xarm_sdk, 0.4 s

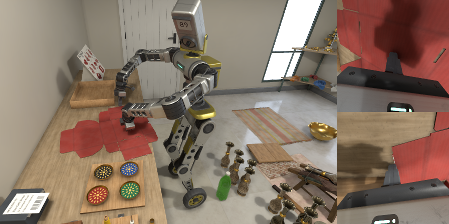R 465 -238 14, 14 0 -99, -7 100 -1, 0. L 460 68 16, 4 -47 -88, -6 88 -47, 0. Base. Camera 556 1011 706, -30 -80 -53, -94 33 3
right.set_servo_cartesian([465.0, -238.1, 13.8, -179.5, 8.2, -175.7])
right.set_gripper_position(0)
left.set_servo_cartesian([460.3, 68.3, 16.1, -151.7, 0.2, -175.8])
left.set_gripper_position(0)
base.move(0.0, 0.0, 0.0)

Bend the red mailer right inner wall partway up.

right.set_servo_cartesian([465.2, -217.5, 49.8, -180.0, 8.1, -175.7])
right.set_gripper_position(1)
left.set_servo_cartesian([460.4, 67.7, 8.2, -151.9, 0.1, -175.8])
